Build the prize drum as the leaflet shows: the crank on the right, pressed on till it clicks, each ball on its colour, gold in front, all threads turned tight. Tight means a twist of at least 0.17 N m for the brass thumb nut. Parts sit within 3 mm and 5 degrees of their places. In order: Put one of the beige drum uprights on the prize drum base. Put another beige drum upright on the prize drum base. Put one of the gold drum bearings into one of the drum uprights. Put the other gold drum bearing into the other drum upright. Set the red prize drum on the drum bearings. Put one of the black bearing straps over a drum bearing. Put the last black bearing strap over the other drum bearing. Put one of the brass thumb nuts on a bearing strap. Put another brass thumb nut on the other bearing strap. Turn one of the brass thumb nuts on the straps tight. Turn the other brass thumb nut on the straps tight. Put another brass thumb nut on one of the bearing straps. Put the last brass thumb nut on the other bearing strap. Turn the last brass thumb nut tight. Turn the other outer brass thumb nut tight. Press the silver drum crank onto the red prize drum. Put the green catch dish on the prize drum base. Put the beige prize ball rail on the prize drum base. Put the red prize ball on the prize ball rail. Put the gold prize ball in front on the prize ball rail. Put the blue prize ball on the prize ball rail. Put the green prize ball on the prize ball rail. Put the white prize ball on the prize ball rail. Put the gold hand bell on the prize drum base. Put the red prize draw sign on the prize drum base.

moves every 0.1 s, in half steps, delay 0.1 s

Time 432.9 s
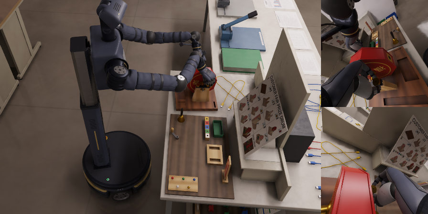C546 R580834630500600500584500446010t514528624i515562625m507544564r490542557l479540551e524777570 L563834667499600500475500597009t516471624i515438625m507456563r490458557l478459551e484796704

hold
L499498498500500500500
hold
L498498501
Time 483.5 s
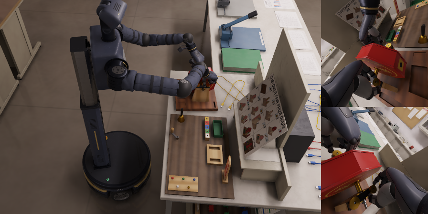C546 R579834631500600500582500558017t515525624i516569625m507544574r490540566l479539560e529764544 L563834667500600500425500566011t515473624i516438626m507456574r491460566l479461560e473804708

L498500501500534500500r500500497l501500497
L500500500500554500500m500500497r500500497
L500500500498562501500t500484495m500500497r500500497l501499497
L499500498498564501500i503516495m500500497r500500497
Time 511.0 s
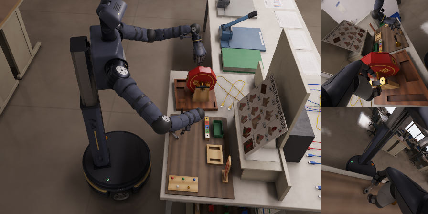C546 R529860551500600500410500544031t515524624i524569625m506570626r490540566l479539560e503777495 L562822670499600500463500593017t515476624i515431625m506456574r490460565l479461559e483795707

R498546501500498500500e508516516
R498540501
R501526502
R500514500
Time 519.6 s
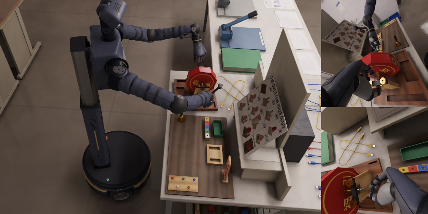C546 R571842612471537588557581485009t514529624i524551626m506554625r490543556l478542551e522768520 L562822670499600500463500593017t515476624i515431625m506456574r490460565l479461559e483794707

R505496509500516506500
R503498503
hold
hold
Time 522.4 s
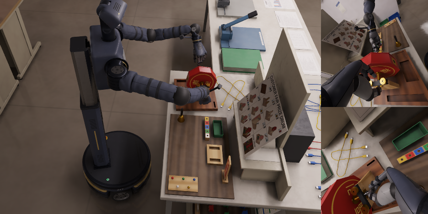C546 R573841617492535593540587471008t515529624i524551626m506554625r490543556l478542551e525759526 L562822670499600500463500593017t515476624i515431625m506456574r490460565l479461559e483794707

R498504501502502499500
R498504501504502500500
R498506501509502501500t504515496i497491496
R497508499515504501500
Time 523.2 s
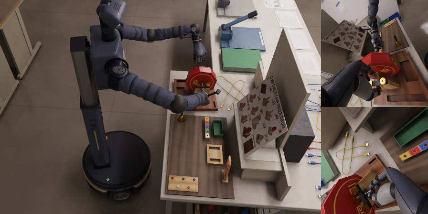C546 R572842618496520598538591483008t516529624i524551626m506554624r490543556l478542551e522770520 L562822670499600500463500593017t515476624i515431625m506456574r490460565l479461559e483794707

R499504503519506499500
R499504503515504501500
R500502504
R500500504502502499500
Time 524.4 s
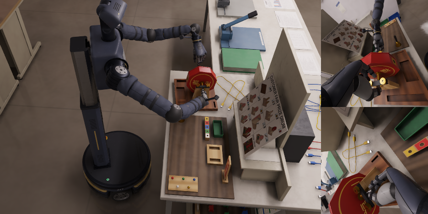C546 R572843619500505600538592495008t515529625i525551626m505554624r490543556l478542551e517781517 L562822670499600500463500593017t515476624i515431625m506456574r490460565l479461559e483794707

R500500504
hold
R501500502
hold
hold
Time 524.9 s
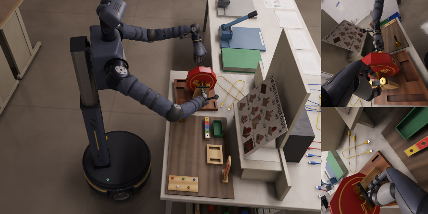C546 R572843620500505600538592495008t515529625i525551626m505554624r490543556l478542551e517781518 L562822670499600500463500593017t515476624i515431625m506456574r490460565l479461559e483794707

hold
hold
hold
R501500502
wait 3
Rt501508498i498495498m500497499
Rt501500500i500499500m500499500
Rt500498500i500502500m500502500
Rt500498500i500503500m500503500
Rt500497500i500504500m500504500
Rt500494500i501514500m500510500r500499502l500499501
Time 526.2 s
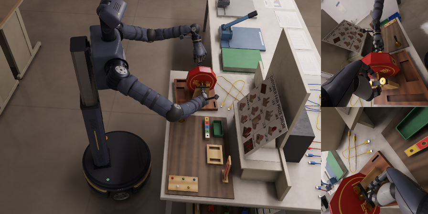C546 R572843620500505600538592495012t515527625i524551626m505556625r490543556l478542551e517781518 L562822670499600500463500593017t515476624i515431625m506456574r490460565l479461559e483794707

Rt500492499i502522498m500512500r500496504l501497503
Rt500496500i500519499r500499505l500499504
Rt500502500i499508499m501506501r500499503l500499503
Rr500501505l500501504
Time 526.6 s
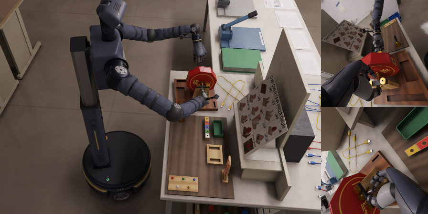C546 R572843621500505600538592495034t515520624i525569625m505567625r490540559l478539554e518781518 L562822670499600500463500593017t515476624i515431625m506456574r490460565l479461559e483794707

Rl501499504
Rt500502500l501499504
Rr500500502
hold
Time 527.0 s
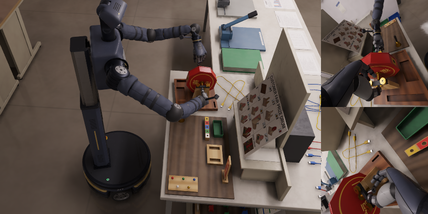C546 R572843621500505600538592495031t515524625i524570625m506569625r490541564l479539559e518781518 L562822670499600500463500593017t515476624i515431625m506456574r490460565l479461559e483794707

Rr500499501
R499496498m500501500r500499501
R500488496
R500474494
R499458492
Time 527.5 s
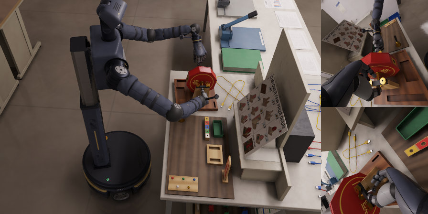C546 R572842620500505600538592495031t515524625i524570625m506570625r490540566l479539559e518780518 L562822670499600500463500593017t515476624i515431625m506456574r490460565l479461559e483794707

R501450491
R500454496m500497499
R498468501m500493498e504472494
R496490500e504486500
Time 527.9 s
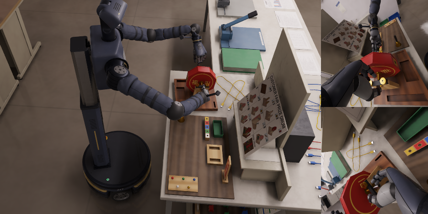C546 R573832619501505600538592495031t515524625i524570625m507571626r490540566l479539559e518772514 L563822670499600500463500593017t515476624i515431625m506456574r490460565l479461559e483794707

Rm500499500
hold
Rm500501501
Rt500498499i500502500m500503500
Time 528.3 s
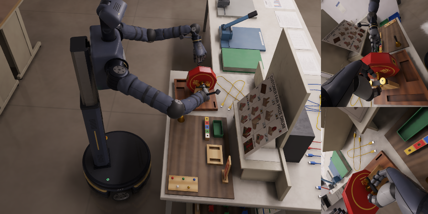C546 R572831619500505600538592495030t515524625i524570625m507569625r490540566l479539559e519770514 L563822670499600500463500593017t515476624i515431625m506456574r490460565l479461559e483795707

R500498500499496496500t500490500i500510500m500511500
R501498502499492492500t500490500
R503500501498488484500
R503502501496484478500
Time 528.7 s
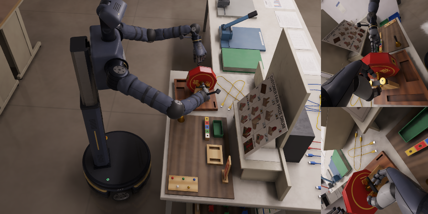C546 R572830619497506600541591496045t515517625i524578625m507577625r490540566l479539559e518772514 L562822670499600500463500593017t515476624i515431625m506456574r490460565l479461559e483794707

R503500503497480474500m500502500
R501498504496478472500
R501498504495476470500
R503498503495476470500
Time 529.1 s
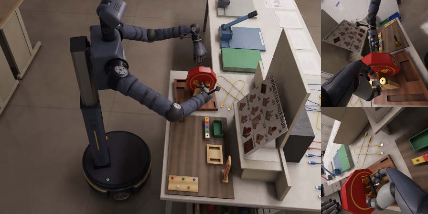C546 R572831619484510598558582501051t515514624i524580625m507580625r490540566l479539559e517777514 L562822670499600500463500593017t515476624i515431625m506456574r490460565l479461559e483795707

R503498503496478472500m500499500
R503498503498478471500
R501498504498476471500
R501498504495476470500
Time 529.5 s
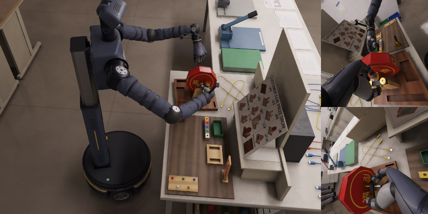C546 R572831620470518594574567511051t515514624i524580625m507580625r490540566l479539559e516782516 L562822670499600500463500593017t515476624i515431625m506456574r490460565l479461559e483795707

R501496504495478470500
R500496504496478472500
R502496506496478472500
R502498506495478470500e505506513
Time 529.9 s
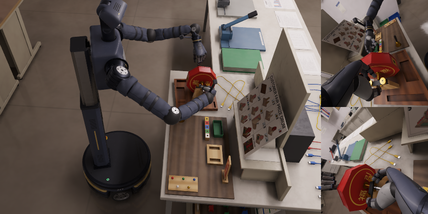C546 R572830620459529587584549523051t515514624i524580625m507580625r490540566l479539559e515786518 L562822670499600500463500593017t515476624i515431625m506456574r490460565l479461559e483795707

R501498504495478470500
R500496504496476472500
R500496504496476472500
R500498504498478471500
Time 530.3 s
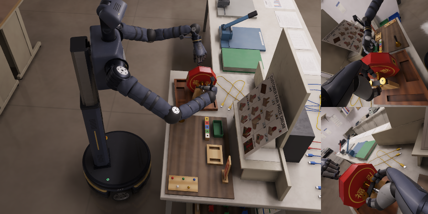C546 R572830621453542577588530537051t515514624i524580625m507580625r490540566l479539559e516787521 L562822670499600500463500593017t515476624i515431625m506456574r490460565l479461559e483795707

R500498504497478469500
R500496504495478470500
R500496504496478472500
R500496506496476472500
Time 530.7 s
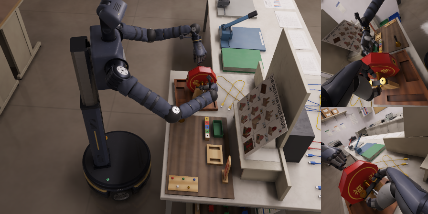C546 R572830622451555568585511552051t515514624i524580625m507579625r490540566l479539559e516789523 L562822670499600500463500593017t515476624i515431625m506456574r490460565l479461559e483795707

R500498506495476470500e507494514
R498496507495478470500m500501500
R498498505496478472500
R497498503496476472500
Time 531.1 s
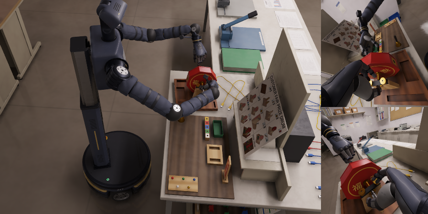C546 R572830622454568557575495566051t515514624i524580625m507579625r490540566l479539559e518788526 L563822670499600500463500593017t515476624i515431625m506456574r490460565l479461559e483794707

R499496503496476472500
R498496505495478470500
R498498505495478470500
R498498505496476472500
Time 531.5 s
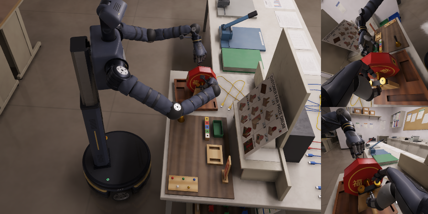C546 R572830623462579547559482578051t515514624i524580625m507580625r490540566l479539559e519788529 L563822670499600500463500593017t515476624i515431625m506456574r490460565l479461559e483794707

R498498505496476472500
R497498503496478472500
R497498503496478472500
R497498503495478470500e505492502
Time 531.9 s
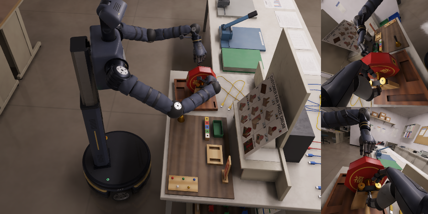C546 R572830624473588539539474588051t515514624i524580625m507580625r490540566l479539559e519788531 L562822670499600500463500593017t515476624i515431625m506456574r490460565l479461559e483794707

R495498504497476469500
R495498504496476472500
R497498503497478474500
R497498503497480474500
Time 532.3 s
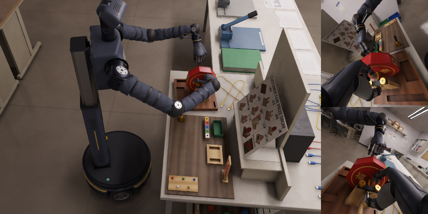C546 R572830624487594532516470594051t515514624i524580625m507580625r490540566l479539559e520787531 L562822670499600500463500593017t515476624i515431625m506456574r490460565l479461559e483795707

R497500503497484480500
R498500501497490486500
R498500501499494492500
hold
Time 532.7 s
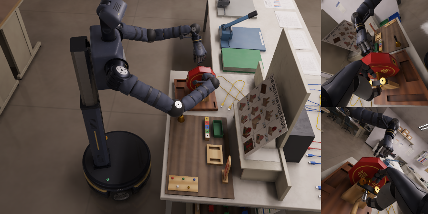C546 R572830625499596529500471596051t515514624i524580625m507580625r490540566l479539559e520787532 L562822670499600500463500593017t515476624i515431625m506456574r490460565l479461559e483795707

R500500500
hold
hold
R498504501
R497512503
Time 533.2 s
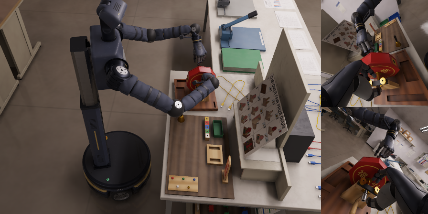C546 R572830625500596529499471596051t515514624i524580625m507580625r490540566l479539559e520787532 L562822670499600500463500593017t515476624i515431625m506456574r490460565l479461559e483795707

R497522503
R496526506
R496526506500498500500
R496524506
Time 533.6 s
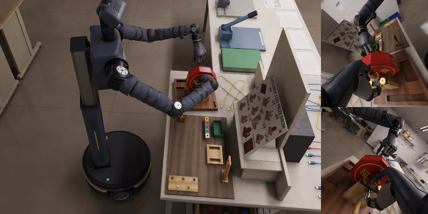C546 R571835626499596529498471596051t515514624i524580625m507580625r490540566l479539559e519789533 L562822670499600500463500593017t515476624i515431625m506456574r490460565l479461559e483795707

R498518505
R500510504e501498504
R501504502
hold
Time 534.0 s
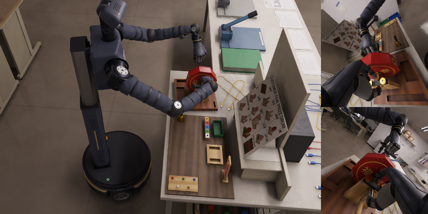C546 R571838627499596529498471596051t515514624i524580625m507580625r490540566l479539559e519791534 L562822670499600500463500593017t515476624i515431625m506456574r490460565l479461559e483794707

hold
hold
Rt500505500i500495500m500495500
hold
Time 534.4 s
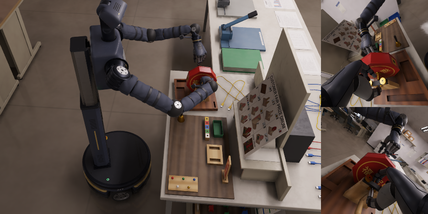C546 R571838627499596529498471596051t515514624i524580625m507580625r490540566l479539559e519790534 L562822670499600500463500593017t515476624i515431625m506456574r490460565l479461559e483794707

Rt501500500i500495500
Rt500499500i500495500m499500500
Rt501513498i499495499m500495499r500500499l500500499
Rt503532492i498487497m499486496r500500497l500501498
Rt505548481i498479494m499479492l501500497
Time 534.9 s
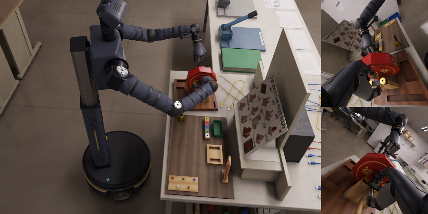C546 R571838627499596529498471596045t515515624i524574625m506575625r490540566l479539559e519790534 L562822670499600500463500593017t515476624i515431625m506456574r490460565l479461559e483794707

Rt506548479i498476493m499477491r500500497l501501497
Rt506549478i497473492m499474490r500500497
Rr500500497l501500498
Rt506544481i497476493m500477491r500500497l500500498
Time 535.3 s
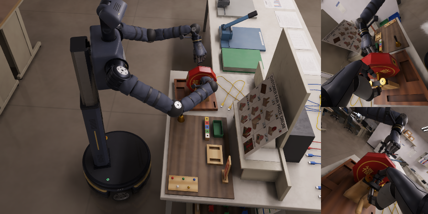C546 R571839626499596529498471596036t514522624i524572625m505573624r490540562l479540556e519790534 L563822670499600500463500593017t515476624i515431625m506456574r490460565l479461559e483794707

Rt501502501i501499501m501499501r500500502l500500502
R500500500m501499501r500500503l500500503
Rt501503500m501498500
Rt501506499i500497499m501496499r500500502l500500502
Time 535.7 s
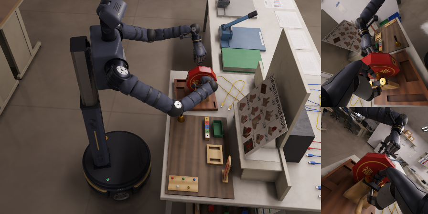C546 R571838627499596529498471596040t514519625i524573626m506574626r490540562l479539556e519790534 L562822670499600500463500593017t515476624i515431625m506456574r490460565l479461559e483794707

Rt501507499i500496499r500500502l500500502
Rm500495499r500500502
Rt501508499i499495499r500500502
Rt501509499m500494499
Rt502510499i499494499
Rm499494498
Rt502511499
Rt502512499i499493499m499493498
hold
Rt502513498
Rt502514498m500492498
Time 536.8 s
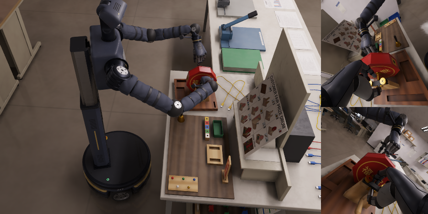C546 R571838626499596529498471596038t514519625i524573626m506573626r490540566l479539559e519790534 L562822670499600500463500593017t515476624i515431625m506456574r490460565l479461559e483794707

Ri499492498
Rt503506498i500500499m500500498
Ri500501499m500501498
Rt503505498i500502499m500501498
Rt502503499i499501499m500500499
Rt502502499m500500499
Rt502501500i500501500m500500499
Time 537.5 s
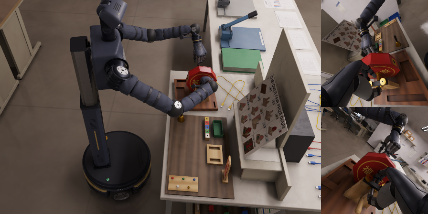C546 R571839626499596529498471596041t515520623i523576624m506577624r490540566l479539559e519790534 L563822670499600500463500593017t515476624i515431625m506456574r490460565l479461559e483794707

Rt502500500
Rt502499500m500501500
Ri500501501m500501501
Rt501498500
Rt500498501m500501501
hold
Rt499498501
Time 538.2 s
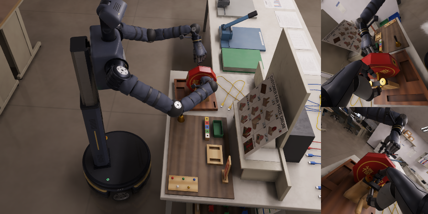C546 R571838626499596529498471596046t516517624i524578626m506578625r490540566l479539559e519790534 L562822670499600500463500593017t515476624i515431625m506456574r490460565l479461559e483794707

R500498500
R501492497t499499500
R500486496
R499474492
R500466489
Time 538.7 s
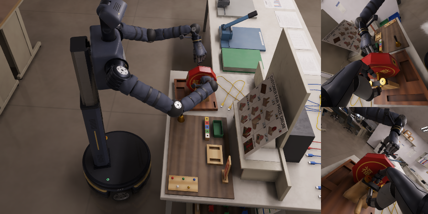C546 R571837626499596529498471596048t515515625i523578626m506578625r490540566l479539559e519790534 L562822670499600500463500593017t515476624i515431625m506456574r490460565l479461559e483794707

R500468489
R499476492
R500486496
hold
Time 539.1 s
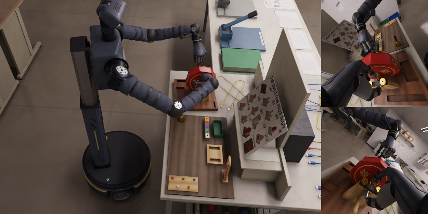C546 R571830624499596529498471596048t515515625i523578626m506578625r490540566l479539559e520787531 L562822670499600500463500593017t515476624i515431625m506456574r490460565l479461559e483794707

hold
hold
R498498494499506503500t500505500i500495500m500495500
R500494487500512504500
R501488478498518507500t500505500i500495500m500495500
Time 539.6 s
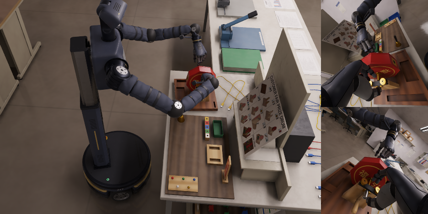C546 R571830623499596529500471596046t515516625i523577626m506578625r490540566l479539559e520787530 L563822670499600500463500593017t515476624i515431625m506456574r490460565l479461559e483794707

R498486473498526511500t500501500i500499500m499500500
R500488472499532513500t500513498i500493499m500494499r500500499l500500499e494480460
R504494475499532513500t500502500i500499500m500498500r499500500l500500501
R506498483500532513500t501512498i499493499m500494499r500500499l500500499
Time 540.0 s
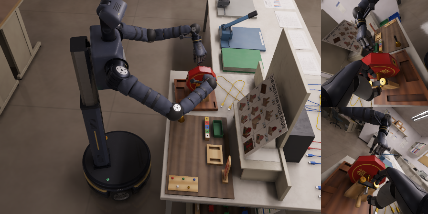C546 R571827618497596528520473594035t515522624i523572625m506573625r490540566l479539559e518784522 L562822670499600500463500593017t515476624i515431625m506456574r490460565l479461559e483795707

R506504487500534513500t500496501i500502501m500501501r500500501l500500501
R507506489501534515500i500502500
R507504489503534514500
R507504489502532512500
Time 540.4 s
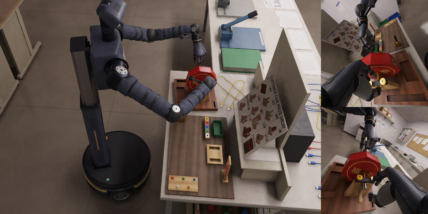C546 R572828615494595529546476586030t516525624i523570626m506570625r490540566l478539560e517781517 L562822670499600500463500593017t515476624i515431625m506456574r490460565l479461559e483795707

R507504489501532515500e500484489
R507506491501534515500e501484491
R507506489502534512500
R505506490503534514500
